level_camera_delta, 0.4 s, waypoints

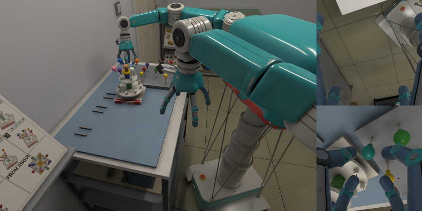R -201 474 972, -1 98 -20, 100 1 -1, 45, tips 0 -29 123, 29 0 123, 0 29 123, -29 0 123. L 70 348 406, 0 100 0, -24 0 97, 126, tips 0 73 123, 73 0 123, 0 -73 123, -73 0 123. Base. Camera 1473, -3 64 76, 100 4 0

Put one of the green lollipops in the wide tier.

R517527534520467502501t500500500i500500500m500500500r500500500 L500500500t500500500 B500500500
